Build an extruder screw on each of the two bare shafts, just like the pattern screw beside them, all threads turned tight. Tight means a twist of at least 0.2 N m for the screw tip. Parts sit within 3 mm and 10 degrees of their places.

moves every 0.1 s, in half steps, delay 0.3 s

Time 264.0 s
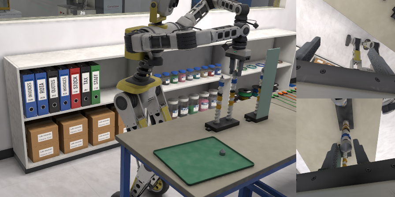C521 R610623650500600500434500575034e544577621 L629609730500600500444500417110e596549794

R500502500500400502500
R500502500500390500500
R500500502500388500500
R500498500500388500500
R500500500500388500500
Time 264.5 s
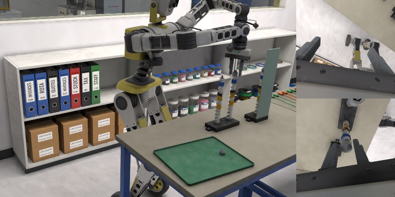C521 R610623650500600500405500531034e544578621 L629609730500600500444500417110e596549795

R500500500500388500500
R500500500500388500500
R500500500500390500500
R500500500500390500500
R500500500500388500500
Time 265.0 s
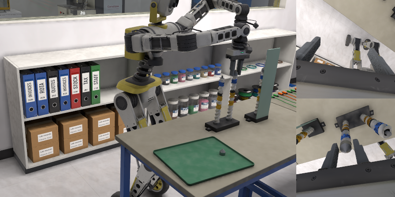C521 R610623650500600500426500433034e545579621 L629609730500600500444500417110e596549795

R500500500500388500500
R500500500500388500500
R500500500500388500500
R500500500500388500500
R502500500500388500500
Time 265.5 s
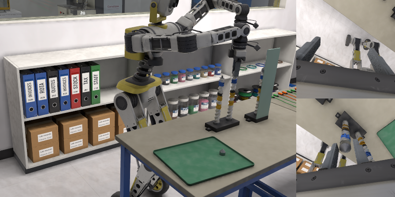C521 R610623650500600500520500402034e545580621 L629609730500600500444500417110e596549795

R502500500500388500500
R500500500502390500500
R498500500502390500500
R500500500500388500500
R500500500500388500500
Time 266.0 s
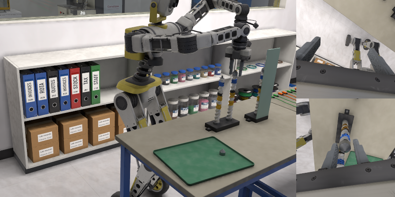C521 R610623650500600500595500468034e545581621 L629609730500600500444500417110e596549795

R500500500500388500500
R500500500500388500500
R500500500500388500500
R500500500500390500500
R500500500500390500500
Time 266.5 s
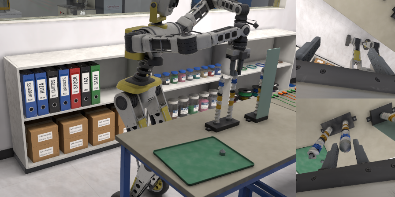C521 R610623650500600500582500557034e545581621 L629609730500600500444500417110e596549795

R500500500500388500500
R500500500498412500500
R500500500498458500500
R500500500500490500500
hold
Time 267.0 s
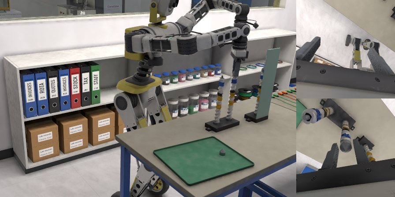C521 R610623650500600500484500599034e545582621 L629609730500600500444500417110e596549795

R500500500500500500466
hold
hold
hold
hold
